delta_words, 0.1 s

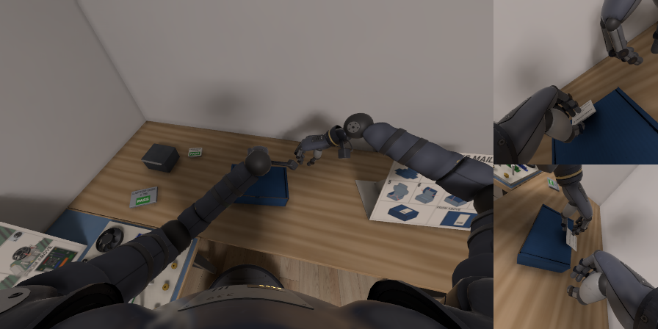R 232 510 408, 5 100 -2, -91 5 41, 14, tips 15 32 125, 21 61 125, 4 62 125, -12 61 122, -28 64 109. L 58 536 410, 1 99 13, -10 13 -99, 19, tips 15 -30 124, 21 -63 125, 4 -63 125, -12 -64 122, -27 -66 109. Base. Head -1 52. Camera 663, 0 79 61, 100 0 0

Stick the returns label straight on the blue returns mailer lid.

R right 0 open 1t500501500m499500500l500500500 L right 2 down 17 away 7 tipnear 5 ccw 1 open 1t500499500m500500500l500500500 B500500500
